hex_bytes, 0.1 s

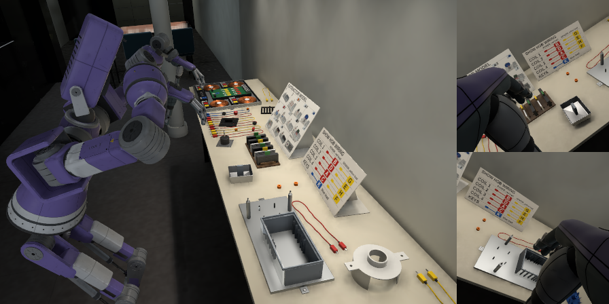R -168 429 981, 0 100 0, 100 0 4, 96, tips 15 -12 123, 21 106 124, 4 106 125, -13 107 122. L -204 456 1404, 0 99 -16, -100 -1 -4, 96, tips 15 12 123, 21 -106 124, 4 -106 125, -13 -107 122. Base. Camera 883, -3 49 87, 100 6 0

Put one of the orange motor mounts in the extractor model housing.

80080080080080080000080080080080080080080080080080080080084277E8557F481E827000800800800800800800800800800800800800800800800
